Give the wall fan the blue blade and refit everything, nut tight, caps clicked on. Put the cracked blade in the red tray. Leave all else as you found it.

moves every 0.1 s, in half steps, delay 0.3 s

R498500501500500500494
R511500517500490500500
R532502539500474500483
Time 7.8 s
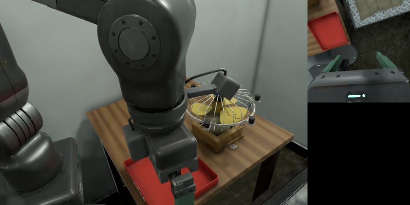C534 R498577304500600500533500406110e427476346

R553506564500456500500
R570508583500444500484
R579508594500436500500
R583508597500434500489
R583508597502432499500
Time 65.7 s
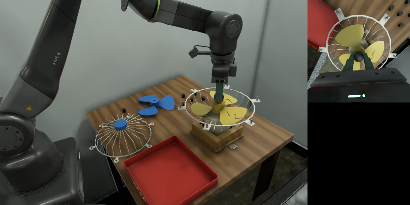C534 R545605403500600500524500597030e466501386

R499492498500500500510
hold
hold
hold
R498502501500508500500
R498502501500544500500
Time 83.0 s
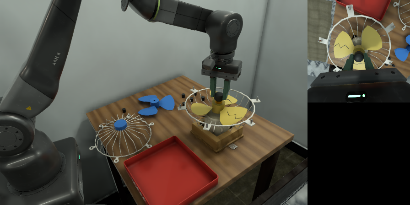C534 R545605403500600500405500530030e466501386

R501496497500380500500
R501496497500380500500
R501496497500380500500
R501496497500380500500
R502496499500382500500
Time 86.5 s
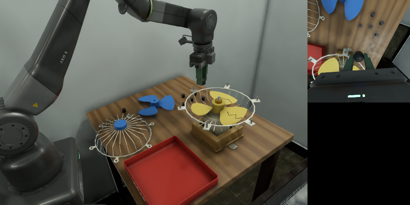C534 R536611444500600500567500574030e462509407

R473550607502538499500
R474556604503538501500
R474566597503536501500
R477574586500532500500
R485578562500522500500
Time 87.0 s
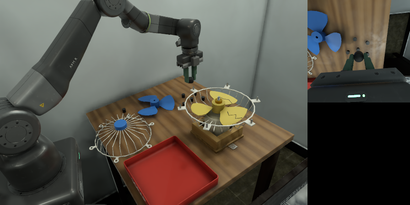C534 R528627477500600500591500542030e461526425

R492576536502514499500
R496554512
R497530502
R499512498
hold
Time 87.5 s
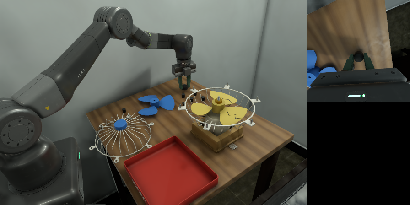C534 R525645489500600500596500528030e462544436

hold
R498500497500500500518
hold
hold
hold
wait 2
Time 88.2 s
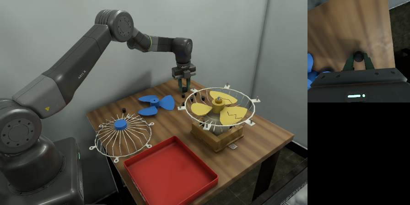C534 R525646489500600500596500528034e462545436

hold
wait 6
R500466496
R500432493
R504404473500504500500
R510398449500508500500
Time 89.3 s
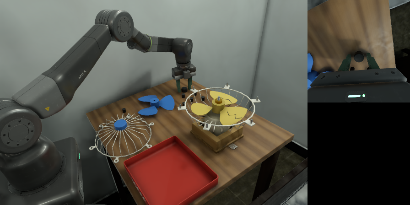C534 R525646489500600500596500528048e462543436

R519404422500510500500
R523418402500512500497
R524434390500514500500
R524444385500514500500
R526452381500514500500
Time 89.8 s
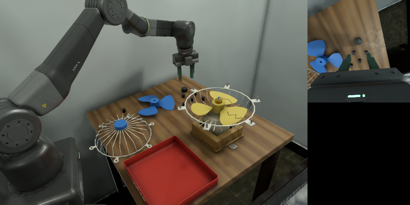C534 R529620473500600500598500521048e460522423

R528458380498516501500
R528460380498516501500
R527460378500516500500
R526462377500516500500
R527468378500516500497
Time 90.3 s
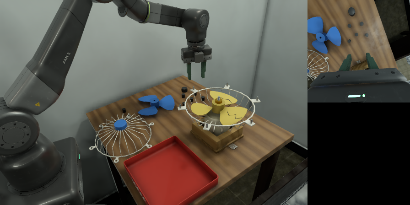C534 R535608445500600500600500508045e461507405

R528476380498514501500
R526486388498514501500
R518514420499510498500
R509538454499506498500
R503542482
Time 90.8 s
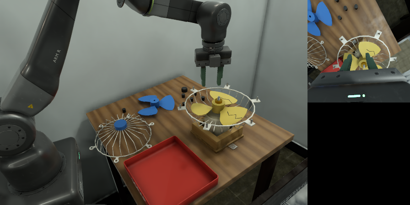C534 R544600409500600500600501492042e463500388

R500534496
R497518499
R497504499500500500478
hold
hold
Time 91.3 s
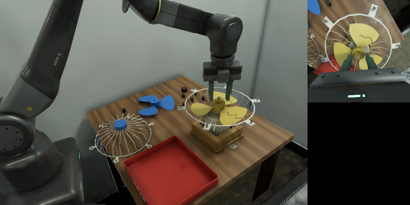C534 R545609403500600500599500489042e467502386

hold
hold
hold
hold
hold
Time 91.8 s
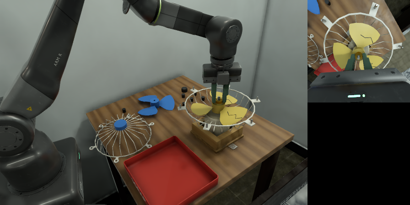C534 R545609403500600500599500489023e467502386

hold
R498498501
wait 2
R498478501
R497456502
R491450515502502499500
R482460535500504500500
R470482569500508500500
R459504595500512500500
R453520608500514500500
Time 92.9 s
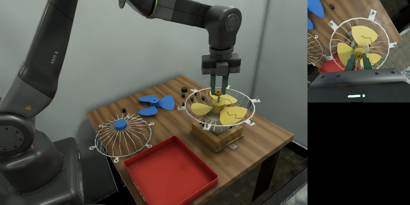C534 R543600407500600500599500488023e463499387

R451528609500516500500
R451534609500516500500
R451536609502514499500
R451536609502514499500
R452534607501514502500
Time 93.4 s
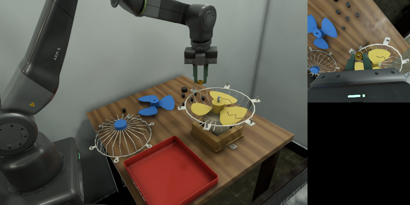C534 R530607439500600499596500473023e458502401

R454538606501514502500
R454542606502514499500
R454548603502514499500
R455556597500512500500
R462572589500510500500
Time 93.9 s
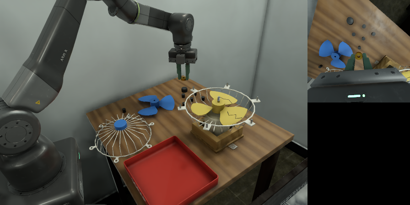C534 R517618469500600500592500461023e454511418

R467584575503510501500
R477588550503508501500
R487584525
R494562509
R497536499
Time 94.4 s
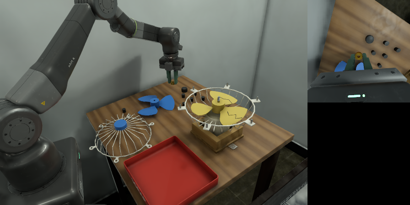C534 R509637488500600500588500453023e452529434

R501512497
hold
hold
hold
hold
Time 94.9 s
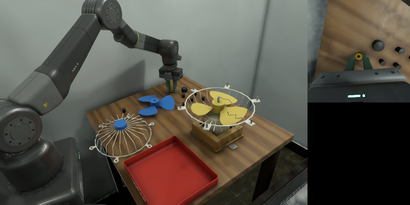C534 R509647489500600500588500452023e454535437

hold
R501498497
hold
hold
hold
R498498497500500500519
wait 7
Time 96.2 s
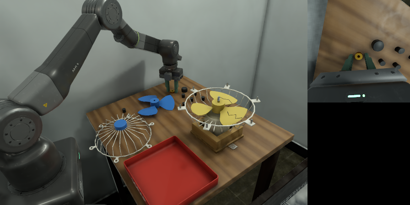C534 R509647489500600500588500452042e454535437

R501468497
R504438491
R511414469
R519406445500500500503
R530410424
R537424410500500500506
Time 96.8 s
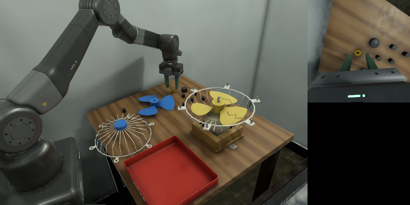C534 R510636486500600500588500452042e453527433

R541438400
R542446395
R543452392
R544458391500500500504
R544460391
